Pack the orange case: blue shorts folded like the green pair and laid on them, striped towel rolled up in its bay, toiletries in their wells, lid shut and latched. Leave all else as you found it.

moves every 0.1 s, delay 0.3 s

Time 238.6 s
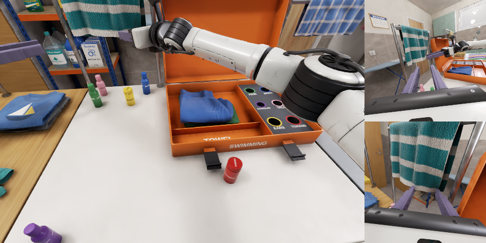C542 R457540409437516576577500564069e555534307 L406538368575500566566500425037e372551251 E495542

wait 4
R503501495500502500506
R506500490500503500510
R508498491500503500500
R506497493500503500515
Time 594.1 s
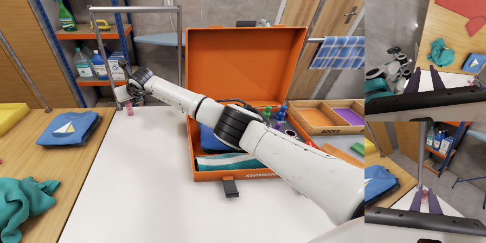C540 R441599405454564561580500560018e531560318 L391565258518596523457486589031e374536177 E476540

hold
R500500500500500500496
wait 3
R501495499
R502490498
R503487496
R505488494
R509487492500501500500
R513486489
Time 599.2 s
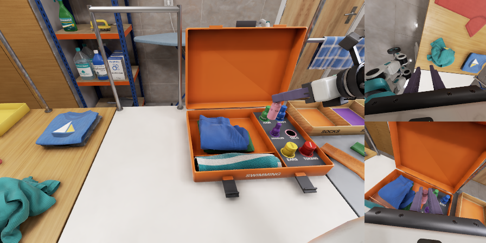C540 R580571365469564570592500540017e631512251 L391565258518596523457486589031e374536177 E476540

R520503500500501500500
R515505501
R512508501
R510510501
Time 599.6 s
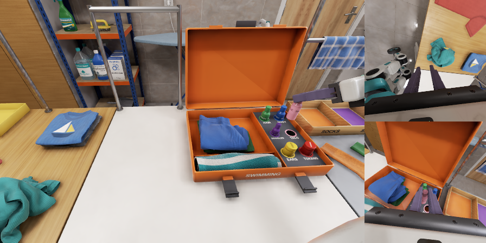C540 R595572365471565571593500537017e632516245 L391565258518596523457486589031e374536177 E476540

R507511500
R504511500
R502513500
R501515500
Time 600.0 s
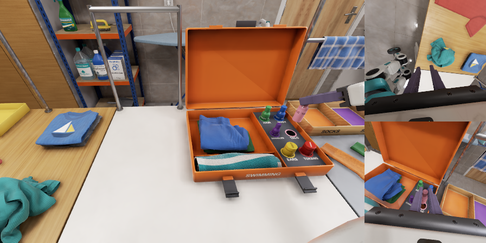C540 R601575365471564571593500537017e633519244 L391565258518596523457486589031e374536177 E476540

R500515500
R500514500
R500512500
R501510500
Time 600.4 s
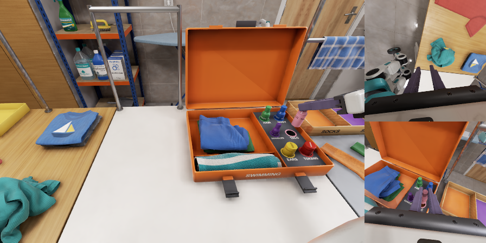C540 R602581365471564571593500537017e634520245 L391565258518596523457486589031e374536177 E476540

R500508500
R500506500
R500504500
hold
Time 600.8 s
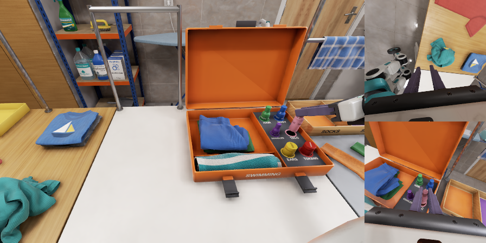C540 R602586365472564571593500537017e634521246 L391565258518596523457486589031e374536177 E476540

hold
R500502500e501504499
R500503500
R500502500
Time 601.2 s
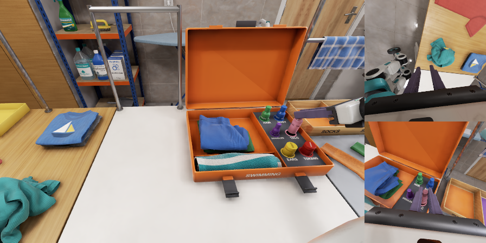C540 R602588365472564571593500537017e634521247 L391565258518596523457486589031e374536177 E476540

hold
hold
R500501500
R500503500
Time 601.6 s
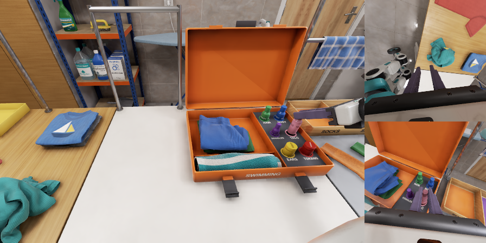C540 R602589365472564571593500537017e634522247 L391565258518596523457486589031e374536177 E476540

R500504500
R500503500
R500503500
R500503500
R500503500
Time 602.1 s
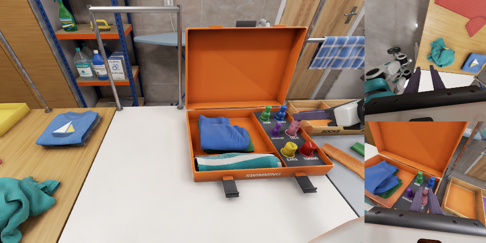C540 R602590365472564571593500537017e634522247 L391565258518596523457486589031e374536177 E476540

R501503500
hold
hold
hold
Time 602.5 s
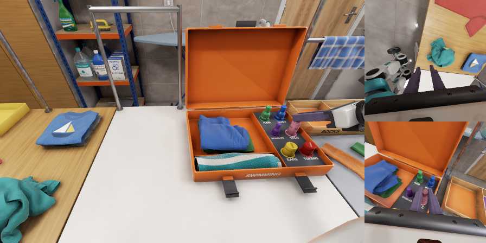C540 R602592365472564571593500537017e634522248 L391565258518596523457486589031e374536177 E476540

R499503500
R499505500
R500506500
R500505500
R499505500
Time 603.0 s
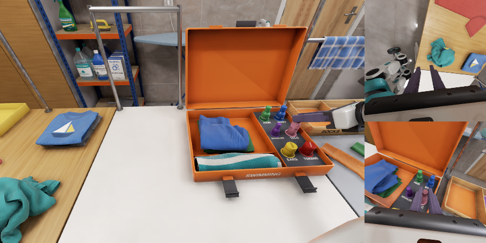C540 R602592365472564571593500537017e634523248 L391565258518596523457486589031e374536177 E476540

R500506500
R500506500
R500504500
R500502499
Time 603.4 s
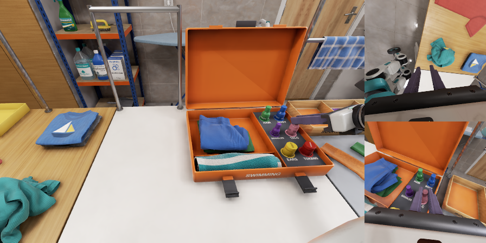C540 R602595365472564571593500537017e634523249 L391565258518596523457486589031e374536177 E476540

R500501499
hold
hold
hold
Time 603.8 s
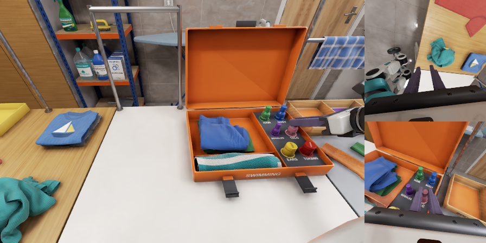C540 R602597365472564571593500537017e634523249 L391565258518596523457486589031e374536177 E476540

hold
R500500500500500500510
R500500500500500500503
R500500500500500500513
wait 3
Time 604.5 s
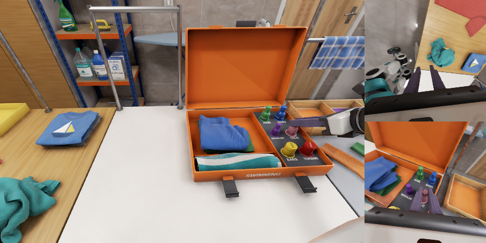C540 R602597365472564571593500537027e634523249 L391565258518596523457486589031e374536177 E476540

hold
hold
R500499499
R501497498
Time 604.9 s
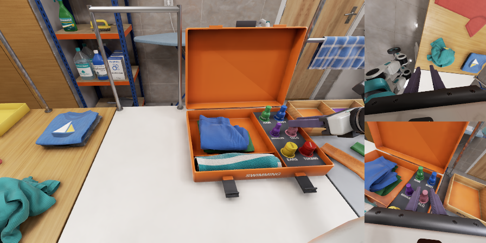C540 R602597365472564571593500537030e634523249 L391565258518596523457486589031e374536177 E476540

R502493495
R503490492
R505488489
R506486487
R504488489
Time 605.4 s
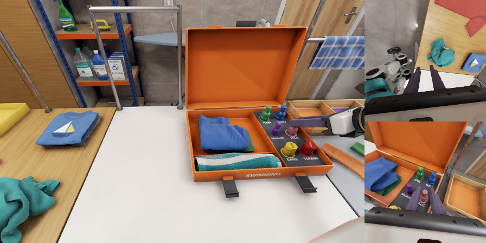C540 R603596364472564571593500537030e634523248 L391565258518596523457486589031e374536177 E476540

hold
hold
hold
R500500500
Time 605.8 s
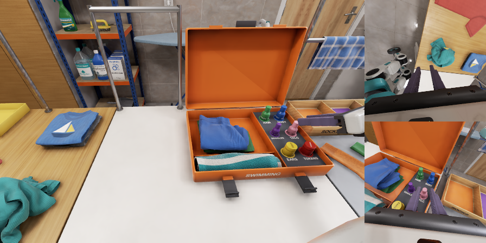C540 R605590359472564571593500537030e634522240 L391565258518596523457486589031e374536177 E476540

R498494500500500500505
R496483500501501500500
R494475499501502500510
R492473499501502500500
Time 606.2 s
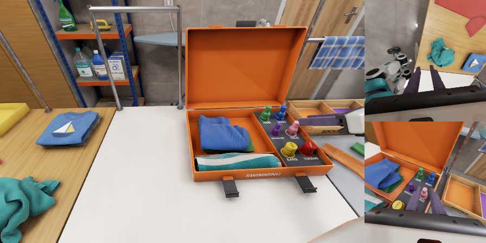C540 R605590359472564571593500537030e634522240 L391565258518596523457486589031e374537177 E476540

R490474499500502500505e496488495
R490474500500502501500e496488496
R488473501501503501505e494484497
R486472502502503501500e492481499
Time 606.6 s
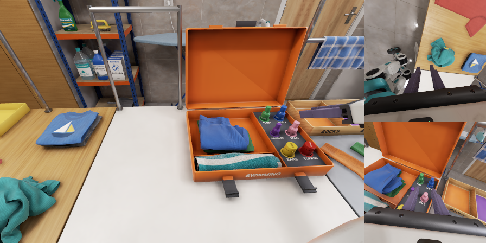C540 R603582358473563572594500535040e632516238 L391565258518596523457486589031e374536177 E476540

R484471505503504500506e491478502
R482470508503504500500e490476505
R479470511502504501506
R478470512502504501500e492484512
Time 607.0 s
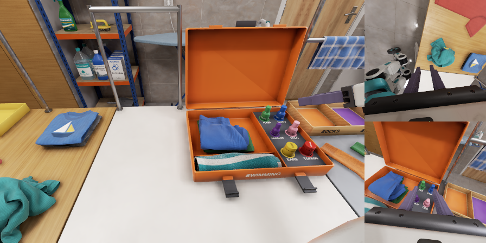C540 R597568359476562574595500531050e629509237 L391565258518596523457486589031e374536177 E476540

R477470514503503501506e496491514
R477470516503503501500e497492517
R477471517503504501506e496492521
R478472518503505501500
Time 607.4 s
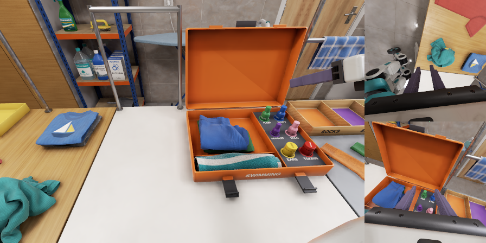C540 R588554363481560578597499524062e625499241 L391565258518596523457486589031e374536177 E476540

R479475518502504501506
R481477518502504501500
R483480518503503501500
R485481518503502501500
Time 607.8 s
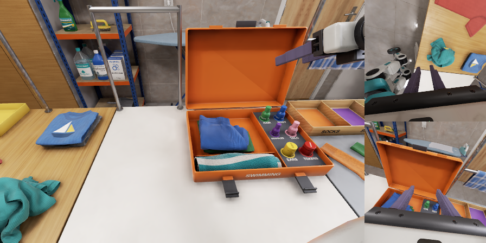C540 R579543370485557581598499519074e622495250 L391565258518596523457486589031e374536177 E476540

R486483519502502501506
R485484520502502500500e490495523
R486484522502502500500e491498524
R488485523502502501500
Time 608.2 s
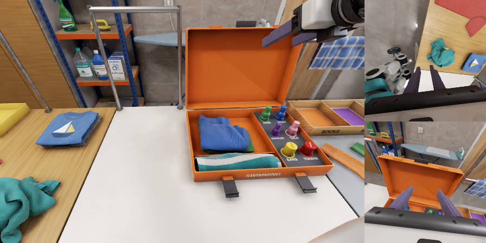C540 R570532379489554583599500513080e618489260 L391565258518596523457486589031e374536177 E476540

R488487524502502501506
R487487525502502500500e485496524
R488488526502502500500e487500525
R491491527502502500500e486500523
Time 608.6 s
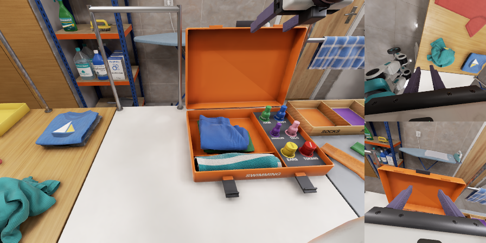C540 R564525388492552585600500509086e612487270 L391565258518596523457486589031e374536177 E476540

R493493521e489501518
R496497509
R500499501501500500503
hold
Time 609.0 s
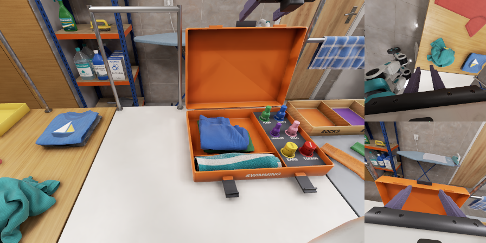C540 R559520400495551586600500506092e605485281 L391565258518596523457486589031e374536177 E476540

hold
hold
hold
hold
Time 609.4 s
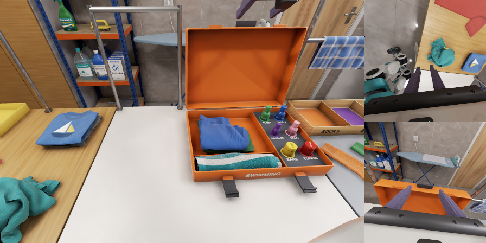C540 R558519403496550587600499505092e604485283 L391565258518596523457486589031e374536177 E476540

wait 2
R500496500e500496501 L500496500e500495500
R500488500e500488501 L500488500e500488500
R500481500e500481500 L500481500e500481500
R500476500e499479500 L500476500e499479502
